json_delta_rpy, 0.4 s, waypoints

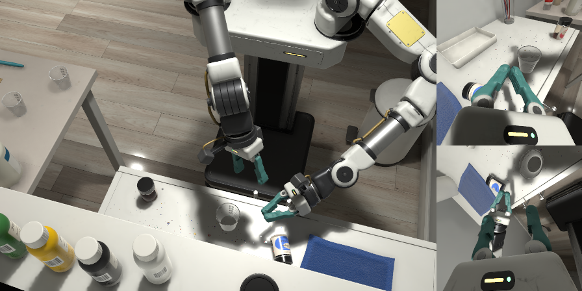R 527 58 206, 27 29 -92, -40 -83 -39, 55. L 566 114 91, 61 -74 -29, -79 -53 -32, 0. Camera 951 138 1029, -49 -17 -86, -28 96 -3

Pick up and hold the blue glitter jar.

{"right": {"position": {"x": -0.4, "y": -0.4, "z": 0.3}, "rotation": {"roll": 0.1, "pitch": 0.0, "yaw": 0.0}}, "left": {"position": {"x": 27.5, "y": 24.1, "z": 8.5}, "rotation": {"roll": 3.4, "pitch": 11.1, "yaw": 22.2}, "grip": 0.56}}
